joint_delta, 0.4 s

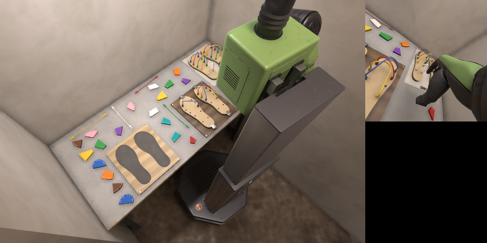R joints -25 16 119 -55 11, 355 -244 149, 4 -13 -99, 100 -2 5, 51, tips 16 2 124, 15 93 126, 7 43 74, -10 40 66. Torso joints 917. Base. Camera -220 430 1105, 41 -28 -87, -55 -83 1

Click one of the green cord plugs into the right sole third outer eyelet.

R459512469566550477t501519483i501485482m500500500r500500500 B500500500
